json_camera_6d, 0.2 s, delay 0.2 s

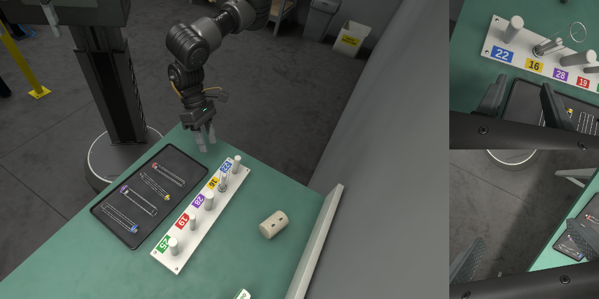R -452 -276 563, -10 61 78, 99 -4 16, 110. L -49 -17 726, 24 87 43, -44 50 -75, 46. Camera 679, 10 -61 -78
{"right": {"position": [-0.452, -0.276, 0.563], "rotation": [-0.130, -0.788, 0.602, 0.987, -0.043, 0.156], "gripper": 0.110}, "left": {"position": [-0.049, -0.017, 0.726], "rotation": [0.862, 0.009, -0.507, -0.444, 0.496, -0.746], "gripper": 0.046}}

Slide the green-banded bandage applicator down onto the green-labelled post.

{"right": {"position": [-0.452, -0.276, 0.564], "rotation": [-0.130, -0.788, 0.602, 0.987, -0.044, 0.156], "gripper": 0.110}, "left": {"position": [-0.043, 0.013, 0.701], "rotation": [0.569, -0.020, -0.822, -0.711, 0.492, -0.503], "gripper": 0.046}}
